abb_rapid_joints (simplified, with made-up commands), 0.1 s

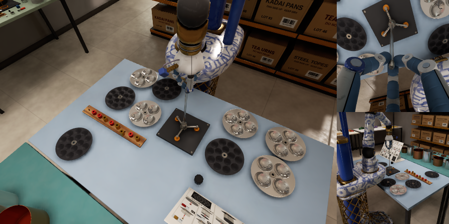R joints -40 10 -17 113 3 58 164, 406 162 1076, -1 0 -100, -80 -61 1, 2, tips 0 -12 147, 4 6 145, -6 4 146. Torso joints 585. Base. Camera 783 338 1515, -48 -33 -82, -53 85 -3
MoveAbsJ [-40.1,10.1,-16.8,112.8,3.5,58.1,164.4], v10, fine, tool0;
g_MoveTo 2.1;
Set_thumb [0.0,-11.6,146.5];
Set_index [4.4,6.5,144.9];
Set_middle [-6.5,4.1,146.1];
Set_torso [585.0];
Set_base [0.0,0.0,0.0];

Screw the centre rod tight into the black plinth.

MoveAbsJ [-39.3,10.1,-15.6,112.7,3.1,58.3,155.5], v50, fine, tool0;
g_MoveTo 2.8;
Set_thumb [0.0,-12.6,146.5];
Set_index [6.4,7.5,144.9];
Set_middle [-8.5,4.1,146.1];
